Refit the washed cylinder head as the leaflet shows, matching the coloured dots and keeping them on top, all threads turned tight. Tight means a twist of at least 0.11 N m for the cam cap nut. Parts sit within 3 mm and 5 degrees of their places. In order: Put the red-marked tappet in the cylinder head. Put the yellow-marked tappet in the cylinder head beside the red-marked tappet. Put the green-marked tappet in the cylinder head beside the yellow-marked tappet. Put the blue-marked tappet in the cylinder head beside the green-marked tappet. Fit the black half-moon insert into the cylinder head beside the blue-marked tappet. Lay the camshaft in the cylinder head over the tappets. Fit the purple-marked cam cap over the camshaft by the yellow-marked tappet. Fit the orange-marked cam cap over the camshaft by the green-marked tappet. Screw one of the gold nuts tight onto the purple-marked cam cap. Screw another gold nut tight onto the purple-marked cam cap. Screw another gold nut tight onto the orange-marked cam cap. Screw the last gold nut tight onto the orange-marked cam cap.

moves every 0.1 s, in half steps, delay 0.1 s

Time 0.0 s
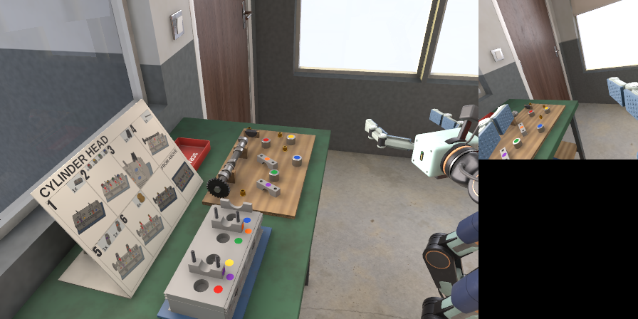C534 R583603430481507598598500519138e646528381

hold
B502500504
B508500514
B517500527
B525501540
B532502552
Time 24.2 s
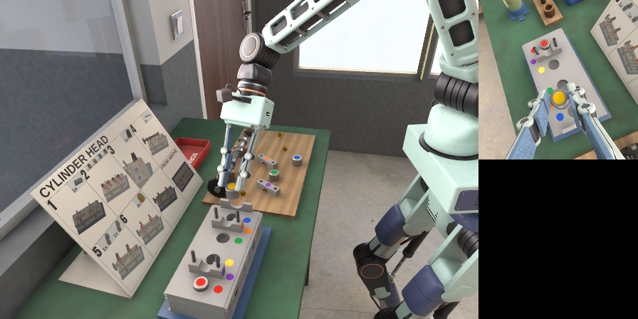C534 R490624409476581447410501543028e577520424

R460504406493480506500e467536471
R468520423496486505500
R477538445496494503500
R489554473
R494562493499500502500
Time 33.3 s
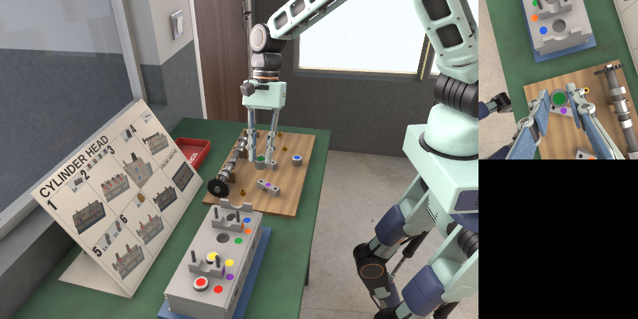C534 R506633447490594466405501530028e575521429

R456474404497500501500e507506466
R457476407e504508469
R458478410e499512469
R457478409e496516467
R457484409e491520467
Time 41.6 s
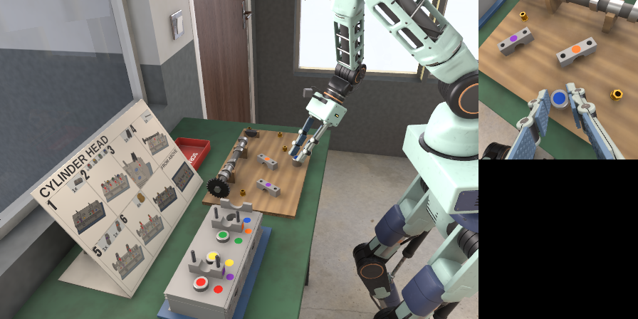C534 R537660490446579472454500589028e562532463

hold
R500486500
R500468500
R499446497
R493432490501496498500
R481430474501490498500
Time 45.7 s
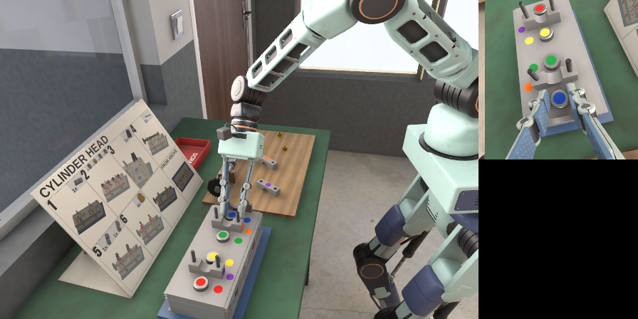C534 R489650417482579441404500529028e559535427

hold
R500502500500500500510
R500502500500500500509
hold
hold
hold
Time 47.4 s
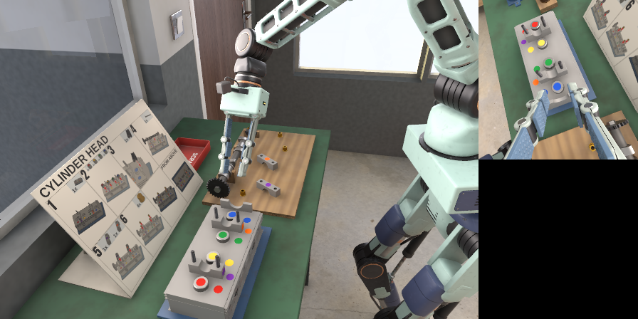C534 R492627430479583448410504543033e571523430

R517508590509534491500e505494503
R517510587508534493500
R517512587510534493500
R517512587510534493500
R515510586507536494500
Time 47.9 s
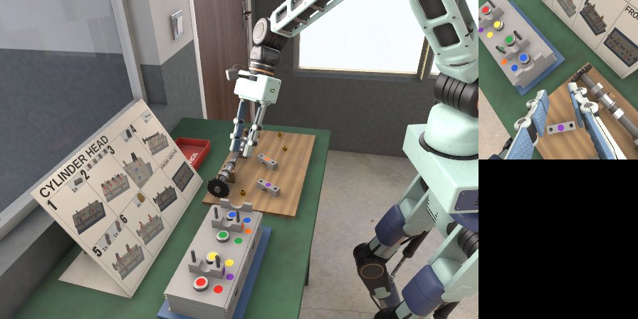C534 R496629455471588463429505570033e573521432

R517510587506536496500
R517510587507536499500e496504505
R517512587507536499500
R517512587507536499500
R516512589504536500500
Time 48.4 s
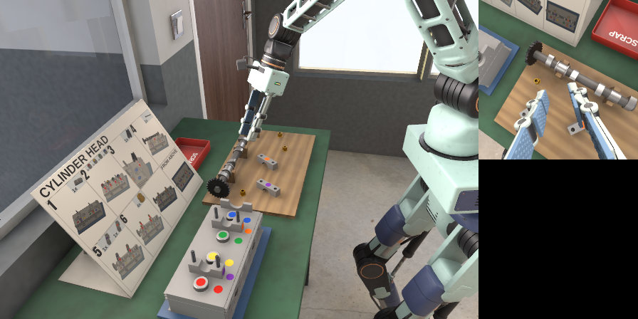C534 R501632479463590479456503590033e572521435

R517512590503536504500
R517512590505536504500
R517512587505536504500e483510517
R517514585504536506500e480514519
R517520587503536508500e479516526
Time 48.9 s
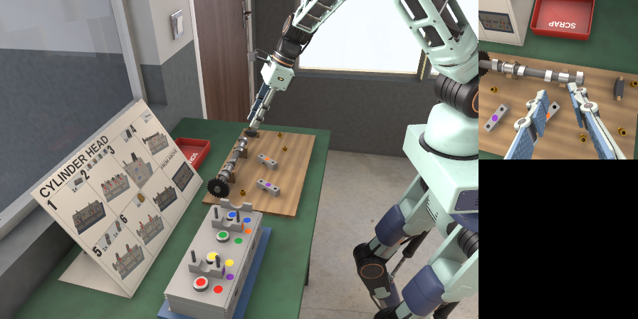C534 R505636503455589496489499599033e569523440

R517522587502536510500e478518532
R516530585500536509500e475522535
R515538576499534511500e471526537
R514546564502526510500e468532536
R510550549501520507500
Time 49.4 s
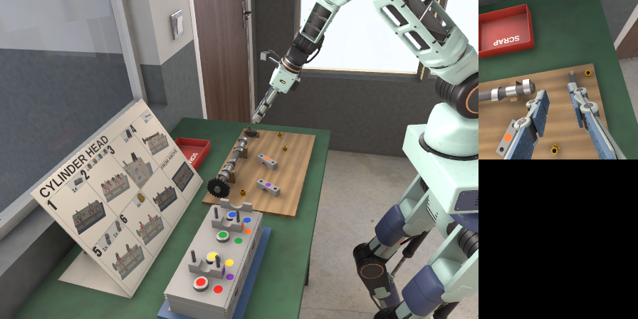C534 R509644526449585512522500598033e562529450

R506544529
R502530510501504503500
R500512500
R501504498
hold
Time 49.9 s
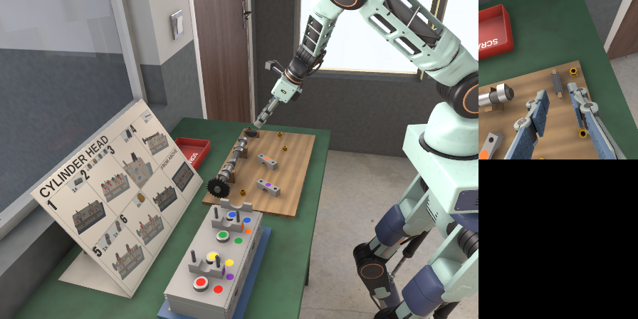C534 R510652531447583516529500596033e556535455

hold
R488510501
R476524504501498498500
R472534507
R473536505
R480530506
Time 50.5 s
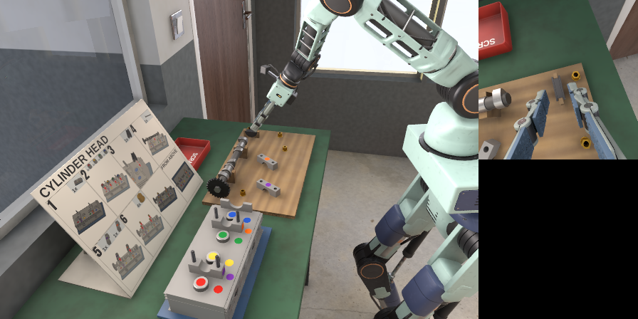C534 R506657532448584515528500596033e553540457

R485522504
R493512501
hold
hold
hold
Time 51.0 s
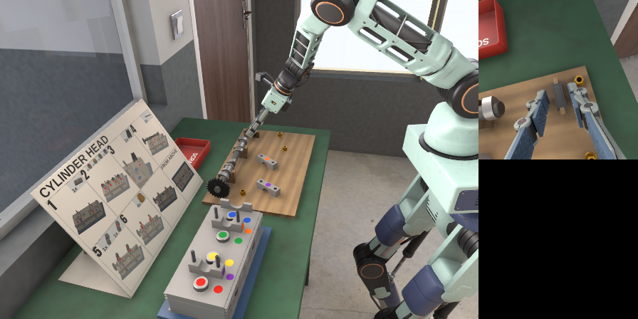C534 R503662533448584515528500596033e550544458

R500500500500500500474
hold
hold
hold
hold
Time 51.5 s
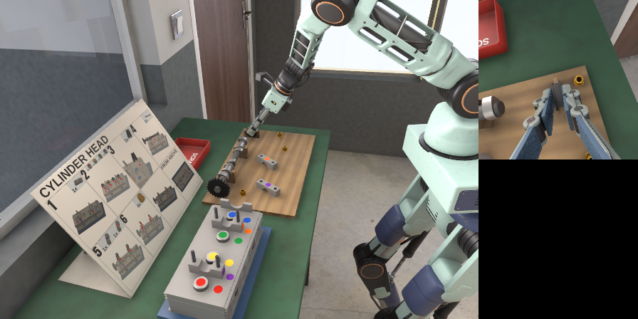C534 R503662533448584515528500596015e550544458

hold
hold
hold
R500482500e505492494
R500462500e514478489
R499438493e526460481
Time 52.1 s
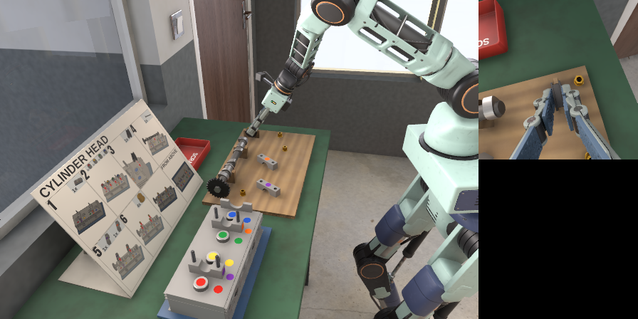C534 R503661533447584515528500596014e551543458

R498424481e538448471
R496424456e546444453
R494434429e550444440
R492448408e553448434
R491460401e557454436
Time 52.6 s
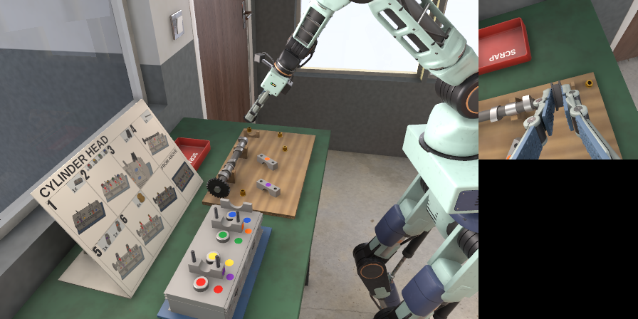C534 R502642523447584516528500596014e561530447

R488470397e559460439
R489476396e558466448
R489480396e556470451
R490482394499500502500e555476453
R490484394
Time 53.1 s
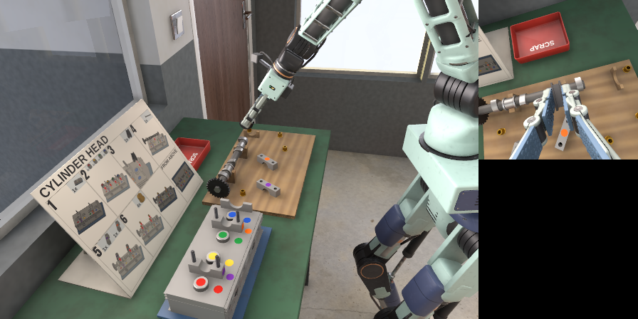C534 R500634495448584516528499596014e578519431

R488484393
R488484393
R488484393
R490484394e536518418
R488484393
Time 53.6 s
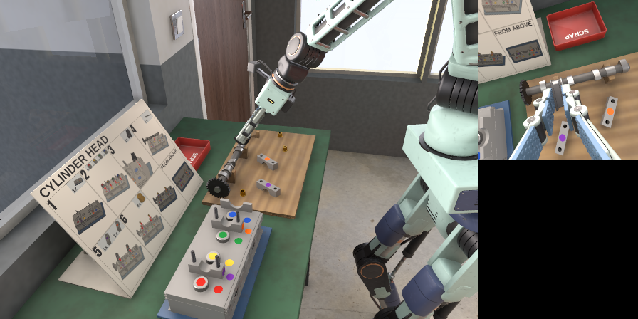C534 R497629465447584516528499596014e591516416

R487484390
R488486393
R488492393499502502500
R488502397
R491522416
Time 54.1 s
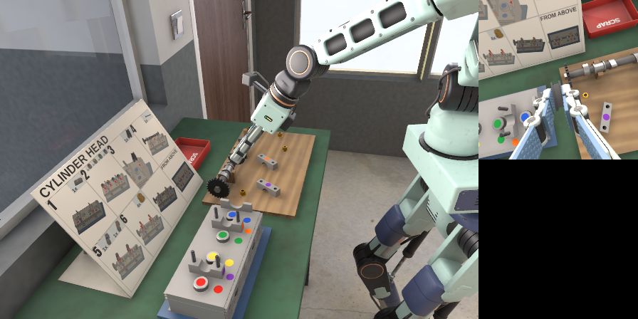C534 R494626436448584516529499596014e601526391

R494542442
R498560472
R499566493
R500554500
R502534501
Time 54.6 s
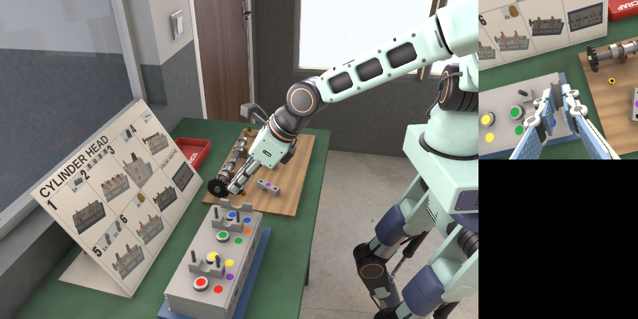C534 R493638422447583517529499596014e600534383

R502514501
hold
hold
R499510497
R497518496499502497500
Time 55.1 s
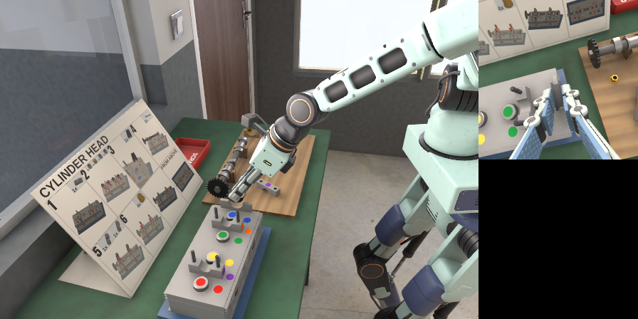C534 R493642422447583516529500596014e597534385

R498518499
R500512500498500499500
hold
hold
hold
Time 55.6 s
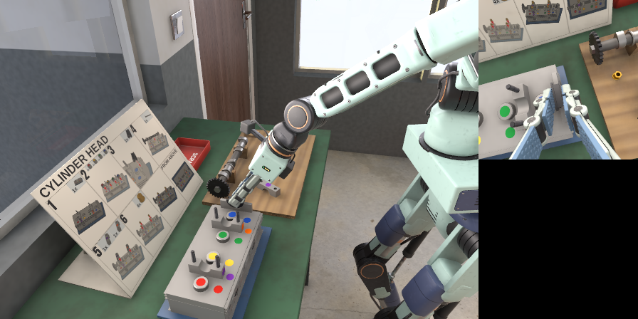C534 R493646422448584516530501596014e594535385

R499506502
R500512500
R500512500
R500510500
hold
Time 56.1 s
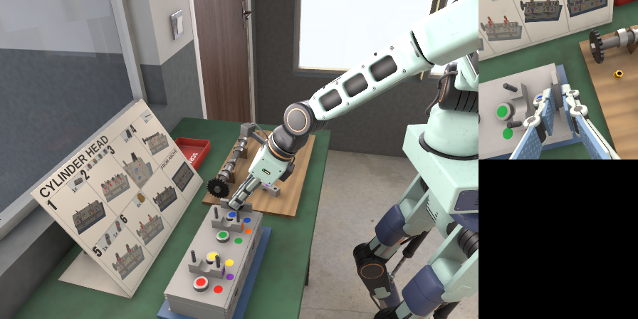C534 R493648422448584516530500595014e593535385

hold
R500504500500500500510
R500504500500500500509
R498502499
hold
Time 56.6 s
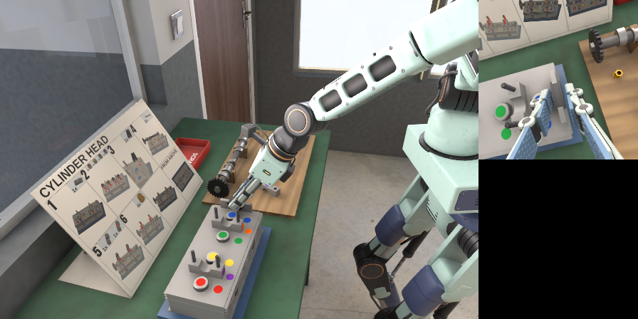C534 R493649422448584516530501595024e593535386

hold
hold
hold
hold
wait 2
R500486500
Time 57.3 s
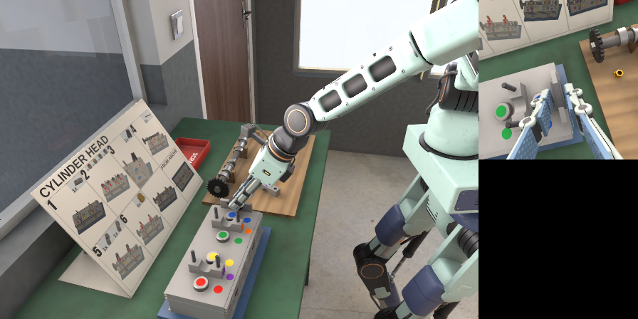C534 R493649422448584516530501595023e593535386

R500468500
R500444500
R499428502
R500430509503494499500
R503446521508486497513
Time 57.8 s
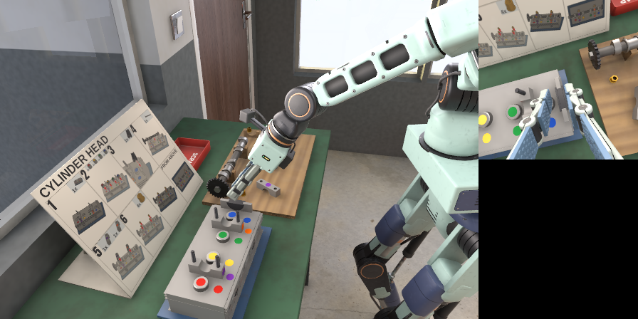C534 R493637422448584516530501596023e599533384

R504466548519470493500
R506484571529454489500
R509498590535446487500
R510506595535442487500
R510514595535438487500
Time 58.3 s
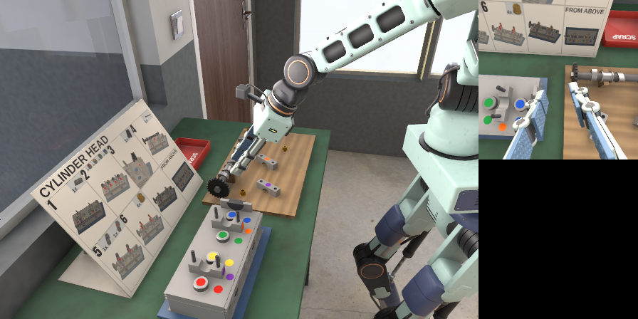C534 R494629437449585516497480598036e598522398

R510518595535438486500
R510518595535438486500
R510516593535438487500e476484595
R510516593534442489500
R509520588534444489500
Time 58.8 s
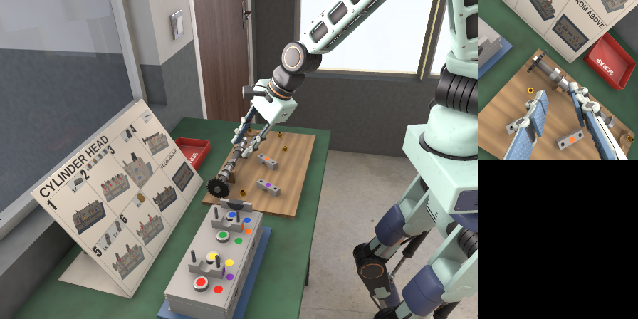C534 R497633463451586514442455568036e590513428

R509524579529450489500
R509532566525458490500
R506532543516472494500
R502524519506488496500
R501514507
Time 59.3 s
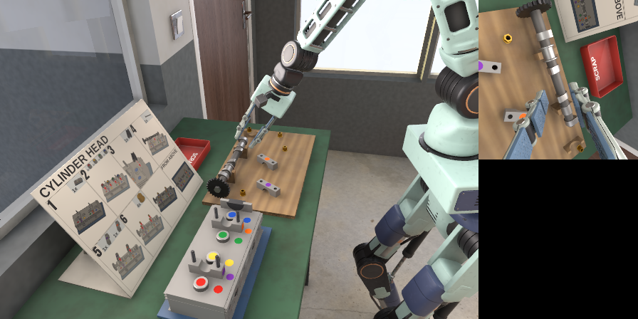C534 R499640482451586514418449526036e585513449

hold
hold
hold
R493512501
R485524504
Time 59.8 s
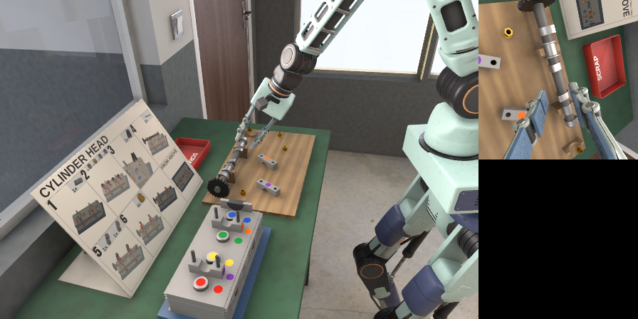C534 R499642483452587514417450525036e584514450

R480534506
R478536505499500502500
R479536503
R482532505
R481530502500498500500
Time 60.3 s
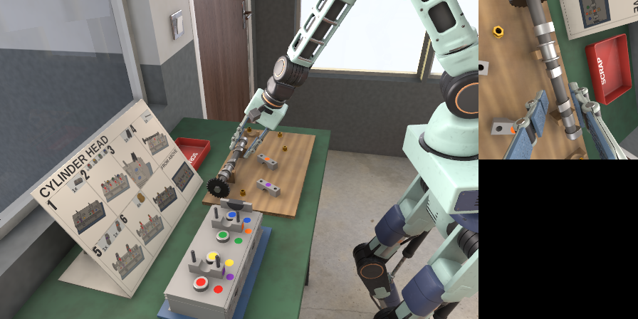C534 R494651484452586514417450526036e577519461

R480528504e480524539
R485526504e483522536
R489518504
R495510502
hold
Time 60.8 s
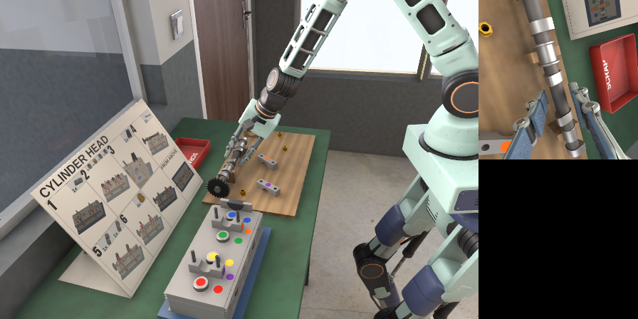C534 R489658485452586514417450525036e572524469

hold
hold
hold
R500500500500500500474
hold
hold
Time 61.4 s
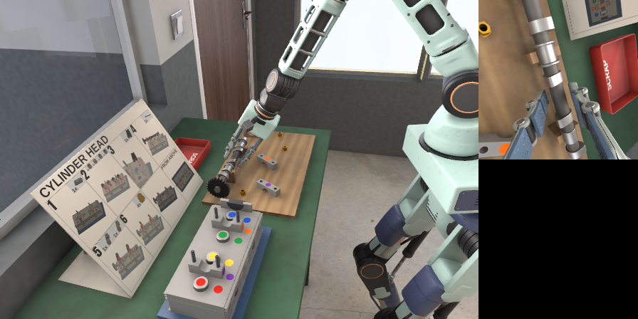C534 R489659485452586514417450525033e572525470

hold
hold
hold
hold
hold
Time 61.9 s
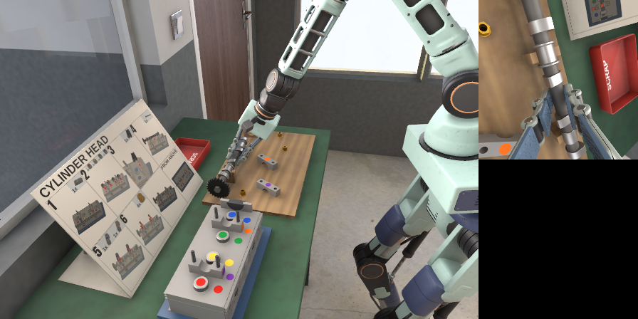C534 R489659485451586514417450525020e572525470

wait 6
R502490501
R502476501
R500448500
R498418499e524464396
R496396498
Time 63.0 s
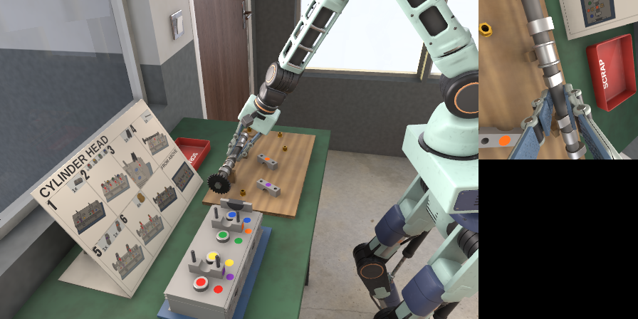C534 R489653486452587513417451524020e572522461

R500396500
R498398499
R497402501498502504500
R497404501
R496402503
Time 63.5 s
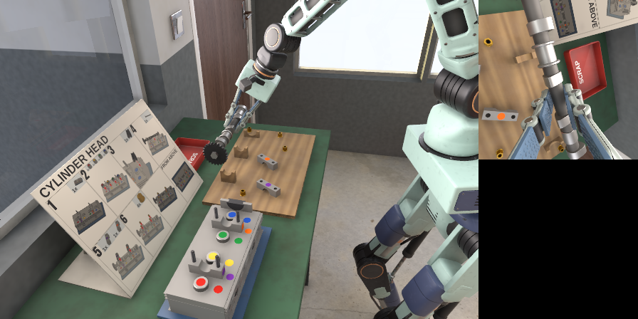C534 R490628485453587514416451525020e582515440

R497402501
R498406499
R497416492
R498430481
R494450455
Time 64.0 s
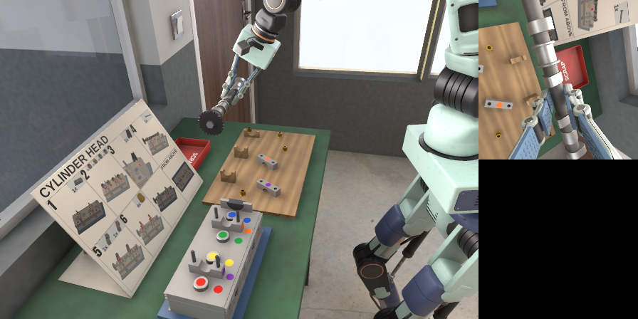C534 R489606484453587514417451525020e593510437

R493472430
R493490415
R494502413
R496508414
R496512414496498503500
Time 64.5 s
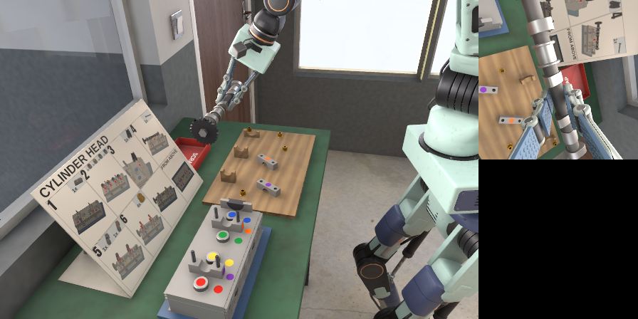C534 R488603464452587515417450525020e599509431

R496512414
R496512414
R496512414
R498512415
R498512415
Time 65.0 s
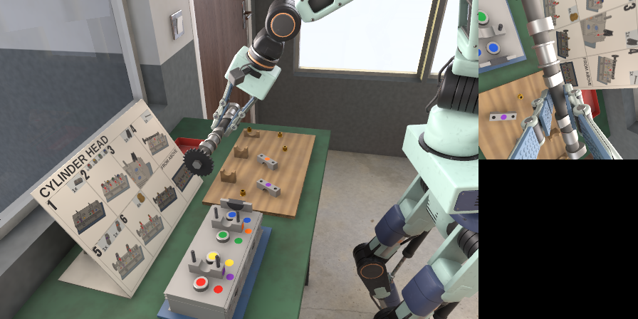C534 R486609441452587515417450525020e599511421

R498512415e499520446
R496514414e499524446
R496512414e500524453
R497512417e500524458
R497512417e499524460
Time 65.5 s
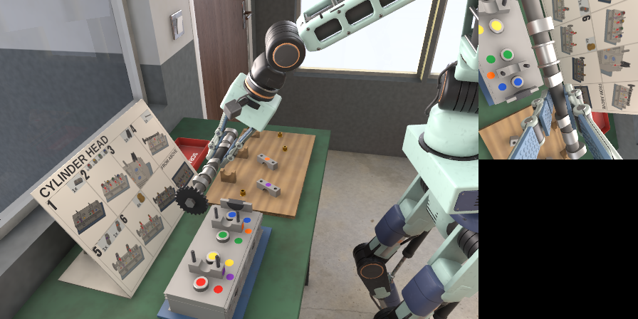C534 R484614417452587515417450525020e599518406

R497516417e498526457
R496520419e497530459
R497528421e495532460
R498538428e492534461
R500550449e488530468
